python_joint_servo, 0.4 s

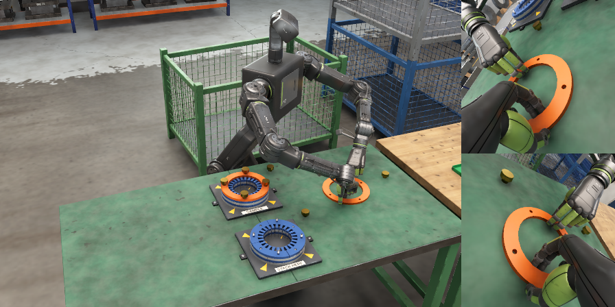R joints 74 46 -98 77 124 -60 -85, 472 -199 14, 0 1 -100, -18 98 1, 27, tips 16 24 123, 23 64 125, 6 67 124, -9 40 65, -21 39 58. L joints 64 25 -88 92 77 -45 -17, 440 -33 14, 0 -2 -100, -18 98 -2, 23, tips 15 -27 123, 23 -67 125, 6 -65 124, -10 -40 64, -21 -40 58. Torso joints 445. Base. Camera 977 -1740 1217, -48 70 -53, 83 56 -1
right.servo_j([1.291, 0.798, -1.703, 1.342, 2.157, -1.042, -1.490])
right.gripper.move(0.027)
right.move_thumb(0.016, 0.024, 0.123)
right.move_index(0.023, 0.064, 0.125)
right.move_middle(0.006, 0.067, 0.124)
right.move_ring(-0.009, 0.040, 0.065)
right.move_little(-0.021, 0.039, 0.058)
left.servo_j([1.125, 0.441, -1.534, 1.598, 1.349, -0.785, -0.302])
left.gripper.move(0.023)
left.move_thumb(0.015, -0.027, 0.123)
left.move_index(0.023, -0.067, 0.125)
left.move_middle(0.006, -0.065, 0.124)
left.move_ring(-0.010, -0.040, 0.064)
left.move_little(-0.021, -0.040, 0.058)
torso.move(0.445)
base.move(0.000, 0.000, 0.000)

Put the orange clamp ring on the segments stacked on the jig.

right.servo_j([1.306, 0.820, -1.693, 1.372, 2.155, -1.055, -1.473])
right.gripper.move(0.008)
right.move_thumb(0.018, 0.050, 0.116)
right.move_index(0.021, 0.050, 0.121)
right.move_middle(0.006, 0.052, 0.119)
right.move_ring(-0.009, 0.040, 0.061)
right.move_little(-0.021, 0.039, 0.055)
left.servo_j([1.143, 0.457, -1.525, 1.635, 1.346, -0.808, -0.275])
left.gripper.move(0.008)
left.move_thumb(0.017, -0.050, 0.115)
left.move_index(0.021, -0.049, 0.120)
left.move_middle(0.005, -0.051, 0.119)
left.move_ring(-0.010, -0.040, 0.059)
left.move_little(-0.021, -0.040, 0.054)
